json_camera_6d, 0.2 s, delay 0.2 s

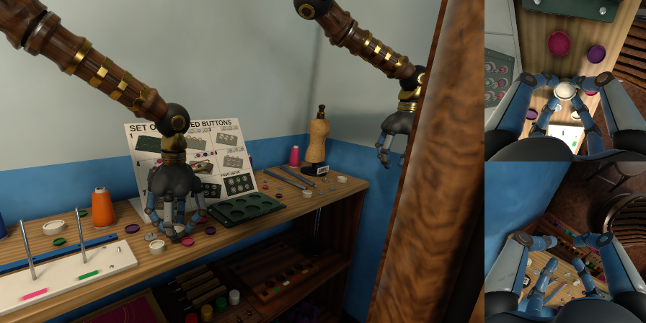R 536 6 890, -4 96 29, -89 10 -45, 52, tips 0 -36 179, 36 0 179, 0 36 179, -36 0 179. L -175 174 678, -4 96 29, 100 4 1, 42, tips 0 31 179, 31 0 179, 0 -31 179, -31 0 179. Base. Camera 392, 4 -96 -29
{"right": {"position": [0.536, 0.006, 0.890], "rotation": [0.461, 0.274, -0.844, -0.886, 0.097, -0.453], "gripper": 0.052, "thumb": [0.000, -0.036, 0.179], "index": [0.036, 0.000, 0.179], "middle": [0.000, 0.036, 0.179], "ring": [-0.036, 0.000, 0.179]}, "left": {"position": [-0.175, 0.174, 0.678], "rotation": [0.004, -0.289, 0.957, 0.999, 0.041, 0.008], "gripper": 0.042, "thumb": [0.000, 0.031, 0.179], "index": [0.031, 0.000, 0.179], "middle": [0.000, -0.031, 0.179], "ring": [-0.031, 0.000, 0.179]}, "base": [0.000, 0.000, 0.000]}

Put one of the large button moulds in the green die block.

{"right": {"position": [0.536, 0.006, 0.890], "rotation": [0.461, 0.274, -0.844, -0.886, 0.097, -0.453], "gripper": 0.052, "thumb": [0.000, -0.036, 0.179], "index": [0.036, 0.000, 0.179], "middle": [0.000, 0.036, 0.179], "ring": [-0.036, 0.000, 0.179]}, "left": {"position": [-0.168, 0.154, 0.679], "rotation": [0.013, -0.287, 0.958, 0.999, 0.043, 0.000], "gripper": 0.028, "thumb": [0.000, 0.028, 0.177], "index": [0.028, 0.000, 0.177], "middle": [0.000, -0.028, 0.178], "ring": [-0.027, 0.000, 0.177]}, "base": [0.000, 0.000, 0.000]}
